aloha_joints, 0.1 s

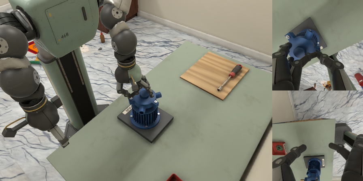R joints 145 54 -135 116 -80 27 -38, 460 -342 235, 1 0 -100, -100 0 -1, 59, tips 0 -39 137, 23 102 130, 0 37 139, -23 103 129. L joints 133 -3 -126 98 -47 37 -114, 489 -48 190, 1 0 -100, -58 -82 -1, 0, tips 0 5 145, 23 -77 145, 0 -7 145, -23 -77 145. Torso joints 703. Base. Camera 869 -401 761, -48 49 -73, 75 66 -5
[2.321, -0.052, -2.195, 1.704, -0.815, 0.644, -1.983, 0.00, 0.000, 0.005, 0.145, 0.023, -0.077, 0.145, 0.000, -0.007, 0.145, -0.023, -0.077, 0.145, 2.535, 0.944, -2.357, 2.024, -1.396, 0.468, -0.662, 0.47, 0.000, -0.039, 0.137, 0.023, 0.102, 0.130, 0.000, 0.037, 0.139, -0.023, 0.103, 0.129, 0.703, 0.000, 0.000, 0.000]

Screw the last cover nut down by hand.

[2.319, -0.054, -2.195, 1.700, -0.817, 0.647, -1.977, 0.00, 0.000, 0.001, 0.142, 0.023, -0.072, 0.147, 0.000, -0.001, 0.142, -0.023, -0.071, 0.148, 2.534, 0.944, -2.357, 2.024, -1.395, 0.467, -0.662, 0.47, 0.000, -0.039, 0.136, 0.023, 0.103, 0.129, 0.000, 0.038, 0.138, -0.023, 0.103, 0.129, 0.703, 0.000, 0.000, 0.000]
